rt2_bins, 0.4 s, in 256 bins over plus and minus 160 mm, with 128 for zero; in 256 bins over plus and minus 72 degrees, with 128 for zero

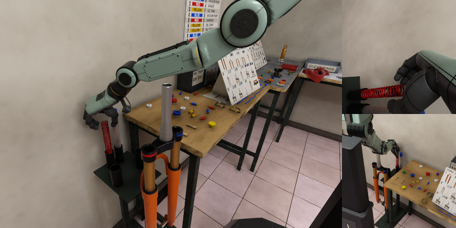R 787 94 231, 19 -32 -93, 86 51 0, 46, tips 20 24 148, 31 89 150, 8 89 150, -13 48 79. Base. Camera 300 551 622, 35 -80 -48, -91 -42 3

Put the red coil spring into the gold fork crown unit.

0 128 128 128 128 128 128 168 128 131 128 128 125 128 128 124 128 128 128 128 128 128 128
